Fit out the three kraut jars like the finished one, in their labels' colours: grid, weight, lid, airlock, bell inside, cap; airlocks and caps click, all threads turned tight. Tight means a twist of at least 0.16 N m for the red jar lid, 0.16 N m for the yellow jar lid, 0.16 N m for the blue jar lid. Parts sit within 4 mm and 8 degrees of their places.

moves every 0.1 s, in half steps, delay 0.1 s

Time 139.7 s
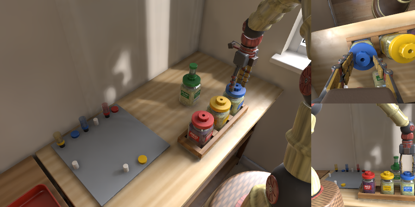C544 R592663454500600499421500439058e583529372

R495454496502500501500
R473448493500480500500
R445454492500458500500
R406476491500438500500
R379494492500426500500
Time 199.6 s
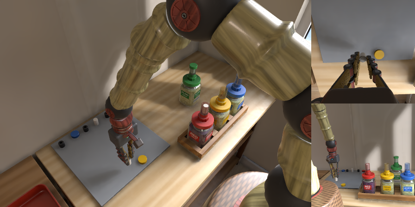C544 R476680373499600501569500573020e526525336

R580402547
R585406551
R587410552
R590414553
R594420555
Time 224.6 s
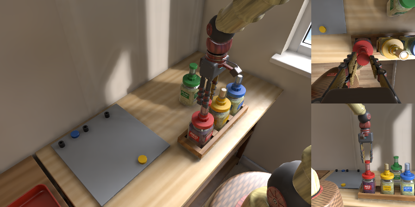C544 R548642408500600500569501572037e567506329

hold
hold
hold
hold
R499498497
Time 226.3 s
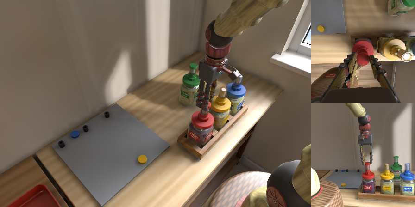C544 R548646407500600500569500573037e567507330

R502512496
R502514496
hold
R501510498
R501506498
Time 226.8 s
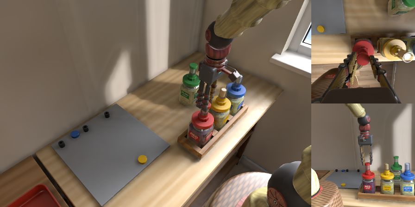C544 R548646407500600500569500572037e567507331

R502500496
R502496496
R502494496
hold
hold
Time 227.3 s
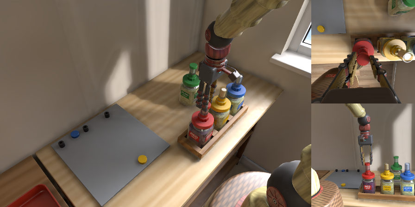C544 R548646407500600500569500572037e567507330

R501494498500500500519
hold
hold
hold
hold
hold
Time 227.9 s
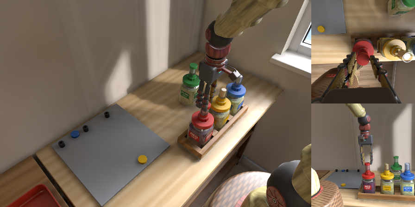C544 R548646407500600500569500572043e567507330

R502498496
hold
R502492496
R501476498
R493462495
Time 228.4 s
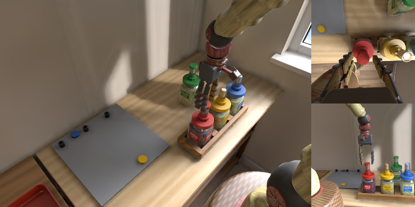C544 R548644407500600500569500572056e567506329

R472460488
R443474480
R411496473
R393522465
R389544459
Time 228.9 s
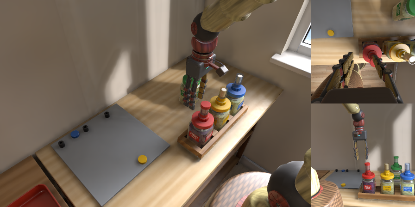C544 R530641402501600500569499572056e562506327

R395558460
R402568459
R409576459
R417584460
R424594459
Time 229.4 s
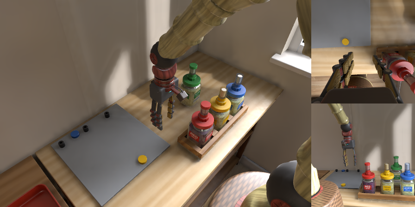C544 R505658392501600500569499572056e550511333

R432600460
R442602462
R451598466
R464586472
R480560481
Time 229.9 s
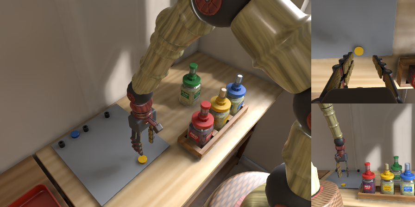C544 R488685382501600500569499572056e531526342

R491532490
R502512496
hold
hold
hold
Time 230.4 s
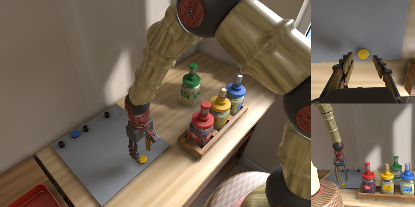C544 R486691380500600500569500572056e525531345

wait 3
R504498502
hold
hold
R502496501
R502498501
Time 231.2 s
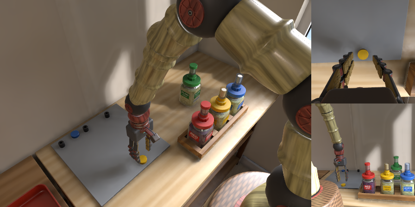C544 R486692381500600500569500572056e525531345

R502518501
R503542499
R502548501
R502540501
R504522500
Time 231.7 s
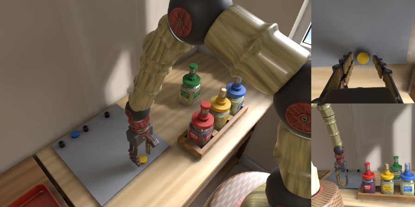C544 R486701381500600500569500572056e521538349

hold
hold
R503496499
R502498501500500500470
hold
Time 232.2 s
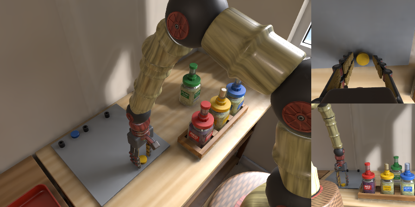C544 R486702381500600500569500572056e521539349

hold
R503496499
hold
hold
hold
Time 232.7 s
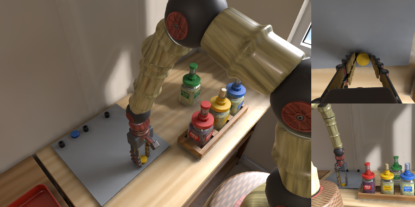C544 R486702381500600500569500572041e521539349

hold
hold
hold
hold
R503488499
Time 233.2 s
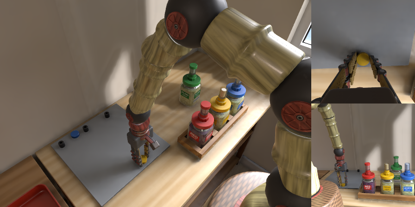C544 R486702381500600500569500572037e521539349

R503478499
R506448502
R511414505
R525386513
R539374521
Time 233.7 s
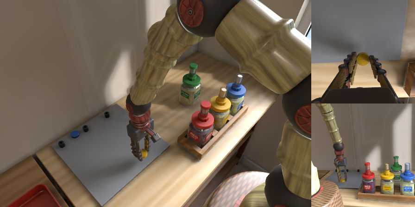C544 R487689382499600500569500573037e526531345

R553376529
R565382536
R575392543
R584400549
R592410554
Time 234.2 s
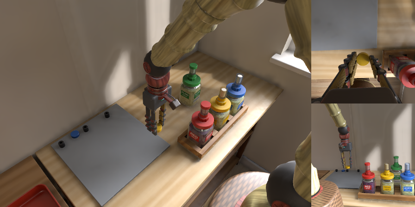C544 R505655392499600500569501573037e550511333

R599418557
R607430561
R611440562
R613452565
R617464567
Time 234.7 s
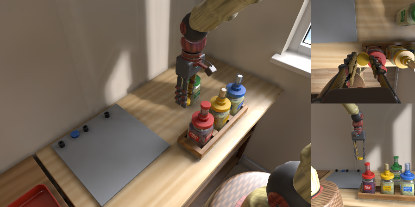C544 R530638407498600500569501573037e562506329

R619482568
R619496568
R613514565
R603526559
R578530542
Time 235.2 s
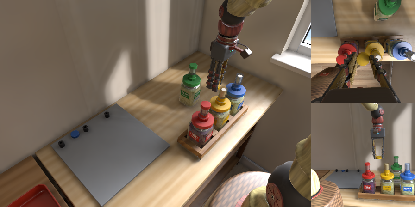C544 R564638427499600499569502572037e571509342

R549524523
R523512508
R509502499
hold
hold
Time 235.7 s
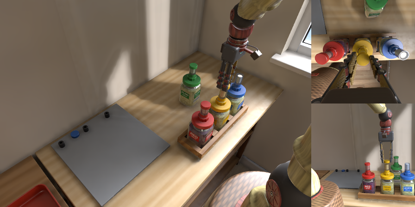C544 R570642431500600500569500572037e573511345

hold
hold
R500496496
R498496495
hold
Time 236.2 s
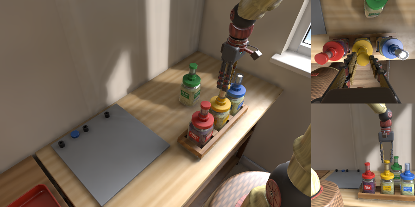C544 R571642431500600500569500572037e573511346

hold
R500498496
hold
hold
R500500496
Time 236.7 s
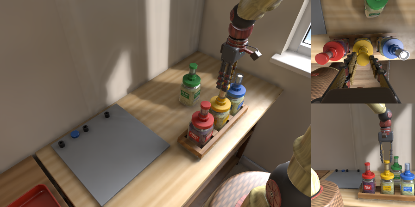C544 R570642431500600500569500572037e573511345

R500504496
R502508496
R502508496
R502508496
R499508497
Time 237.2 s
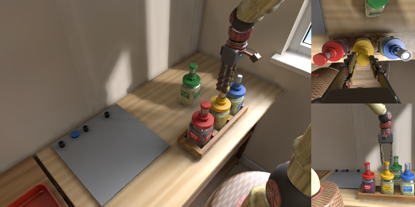C544 R570645431500600500569500572037e573512347

R499508497
R502506496
R502510496
R502512496
hold
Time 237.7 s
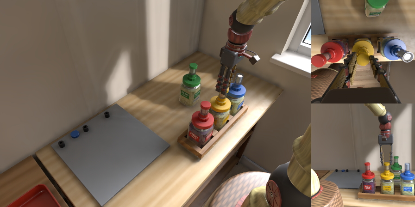C544 R570646431500600500569500572037e573513348

hold
R502504496
R502500496
R502494496
R502492496
hold
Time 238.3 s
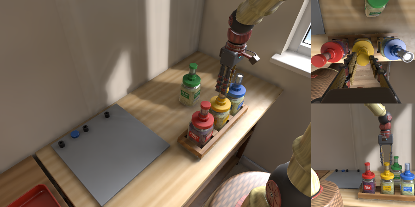C544 R570646431500600500569500572037e573513347

hold
R500496496
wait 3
R500496496500500500520
hold
hold
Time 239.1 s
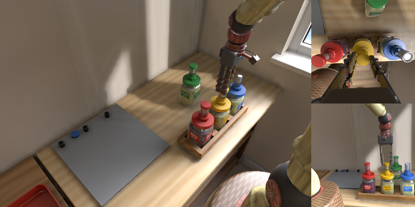C544 R570646431500600500569500572037e573512347

hold
hold
hold
hold
hold
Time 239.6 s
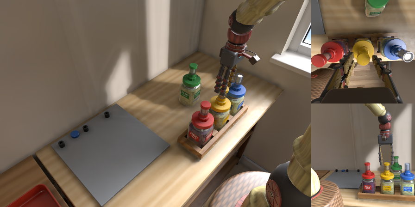C544 R570646430500600500569500572057e573512347

R502490496
R502472496
R495458496
R476454494500498500500
R451462492500496500500
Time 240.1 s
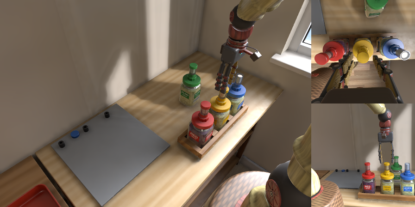C544 R570642430500600500569500572057e573511344

R415484490500494500500
R388508487500494500500
R378526485499494502500
R378532485499492502500
R381538484499492502500
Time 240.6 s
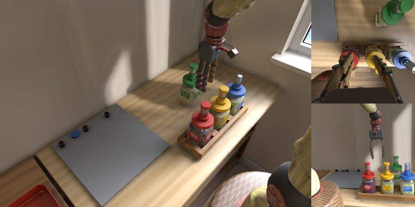C544 R543641428501600500565500576057e562512345

R381540484501492503500
R381542484501492503500
R381542484501492503500
R381544484501494503500
R380546486501494503500
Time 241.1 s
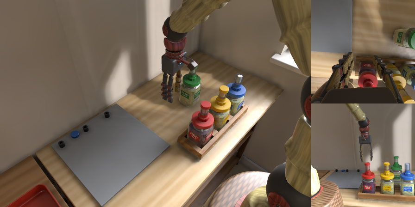C544 R510653424501600500559499581057e546519351

R380546486501492503500
R382546487501492503500
R382544487501492503500
R382544487500492504500
R382546487500492504500
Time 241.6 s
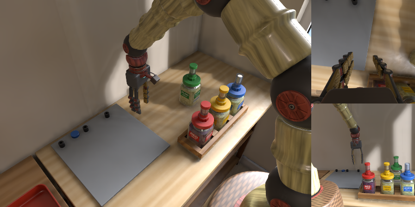C544 R480665421501600500554499584057e530529356

R382546487501494503500
R382544487501492503500
R381544489501492503500
R381544489501492503500
R381542489501492503500
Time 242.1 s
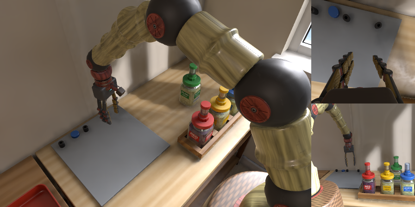C544 R444679417501600500547499588057e506550360

R381540489500494504500
R384538488500494504500
R392532489501492503500
R406526491501494503500
R435516494501496503500
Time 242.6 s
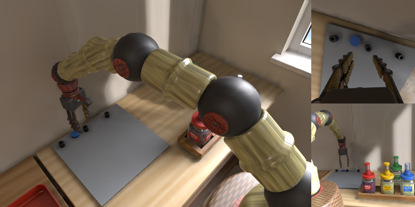C544 R415689414501600500542500591057e491569360

R464508498
R487500501
hold
hold
hold
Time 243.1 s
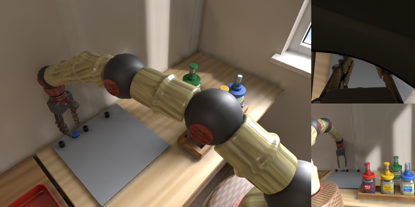C544 R405692413501600500540500592057e486579359

hold
hold
R506496501
hold
R506494501
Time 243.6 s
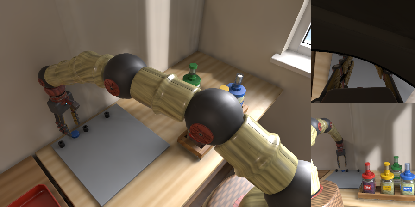C544 R405692413500600500540500592057e486579359

hold
hold
R502522501
R502546501
R504554500
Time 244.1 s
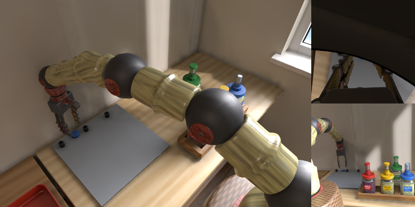C544 R405693414500600500540500592057e486580359

R504536500
R504516500
R505500498
hold
hold
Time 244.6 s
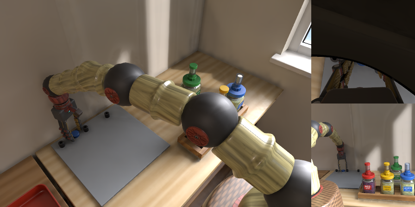C544 R405703414500600500540500592057e485587360

R503496499499500502470
hold
hold
hold
hold
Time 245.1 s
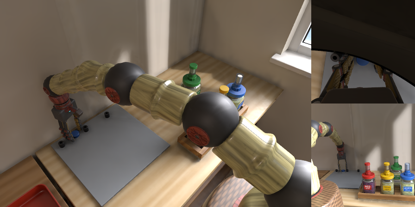C544 R405702414500600500540500592054e485586360

hold
hold
hold
hold
hold
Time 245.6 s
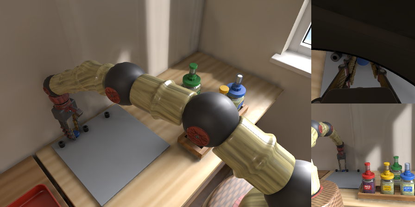C544 R405702414500600500540500592037e485586360

R504494500
R504486500
R506474501
R523452503
R545436506500502500500
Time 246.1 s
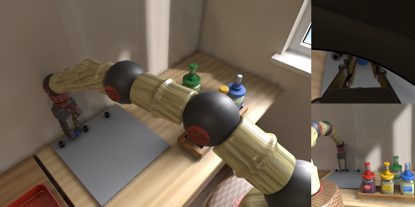C544 R406699414500600500540500592037e486581360

R574424514500506500500
R598426520499506497500
R612432523499506497500
R616440523499506497500
R618446524499506497500
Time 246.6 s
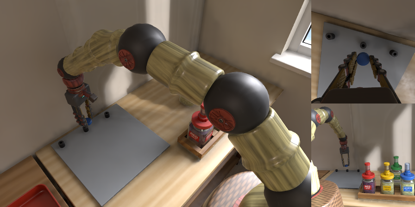C544 R429681419499600501544500590037e502554361

R617448526499508497500
R619452527499508497500
R622454526499506497500
R622454526498506499500
R622456526498506499500
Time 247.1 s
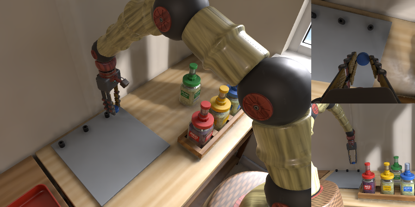C544 R460668426499600501550500587037e522537361

R622458526499506497500
R622460526499506497500
R622462526499506497500
R624462526499506497500
R624462524499508497500
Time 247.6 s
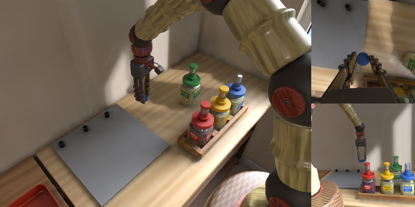C544 R493658433499600500555501584037e540526359

R624464524499508497500
R622466526501506498500
R622466526502506496500
R624466526500506496500
R624468524499506497500
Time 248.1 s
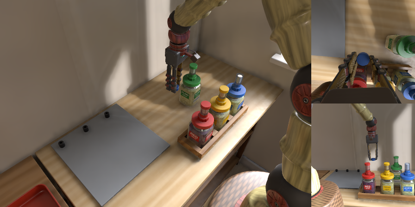C544 R526649440499600500560500580037e556519357

R624470526501506498500
R624470526501506498500
R624472524499506497500
R624476524499506497500
R624480524501506498500
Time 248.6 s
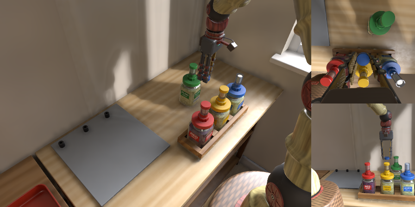C544 R556642447499600500564501577037e568517358

R624484526501506498500
R618490524501506498500
R604500520501506498500
R571510513
R539514506502502496500
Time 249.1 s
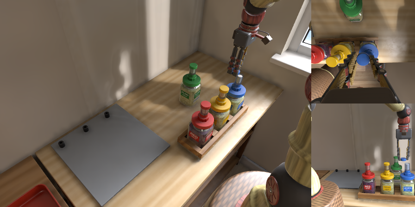C544 R588640453498600500568501573037e580519362

R513508501
R503500499
hold
hold
hold
